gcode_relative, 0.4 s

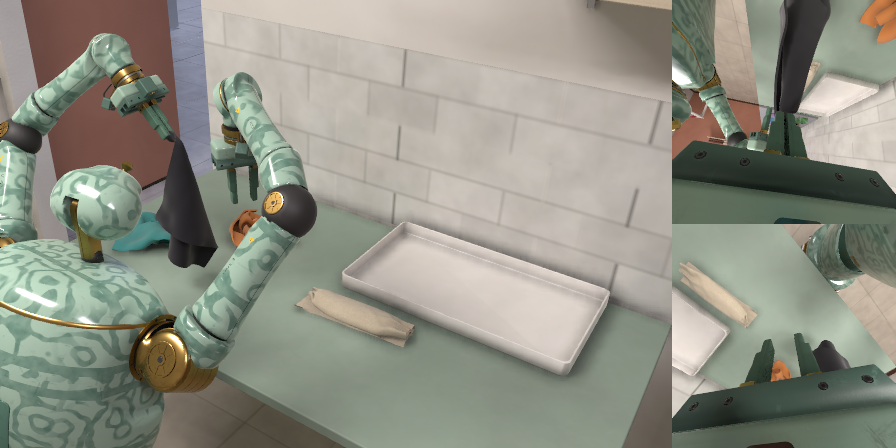R 481 -106 319, -1 -2 -100, -84 55 -1, 30. L 491 116 397, 1 -71 -70, 100 1 1, 3. Base. Camera -445 -943 972, 72 48 -50, 56 -83 2

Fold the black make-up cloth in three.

T1 G91 G1 X1.7 Y-9.8 Z-9.7 A0.1 B-0.1 C-16.5 S29.6
T2 G91 G1 X0.5 Y-1.9 Z0.5 A0.0 B0.0 C0.0 S3.3
